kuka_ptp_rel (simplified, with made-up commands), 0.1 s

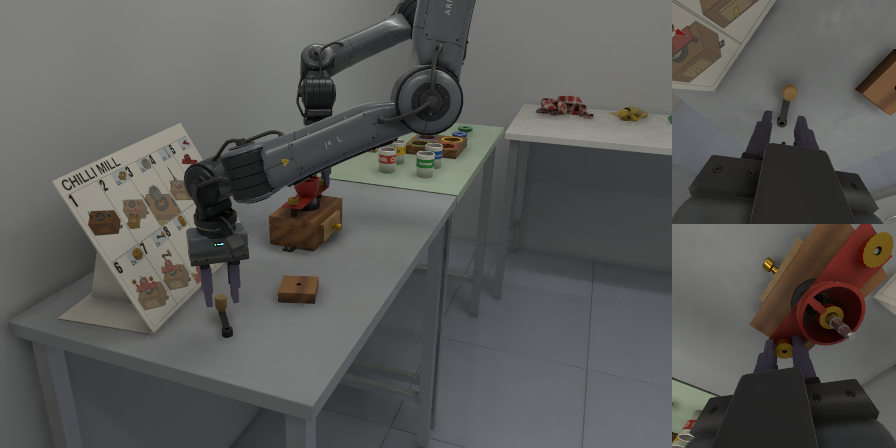R joints 38 12 -68 64 -66 -47 -19, 419 -54 113, 1 0 -100, 64 77 1, 24. L joints -2 9 26 72 -30 -72 -44, 364 437 62, 0 0 -100, -74 -68 0, 34. Torso joints 742. Base. Camera -202 1199 581, 38 -84 -38, -91 -42 0

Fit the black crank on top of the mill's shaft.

R: PTP_REL {A1 -2.00, A2 -0.54, A3 3.68, A4 0.00, A5 0.08, A6 -2.72, A7 9.55}
R: GRIP(0.0)
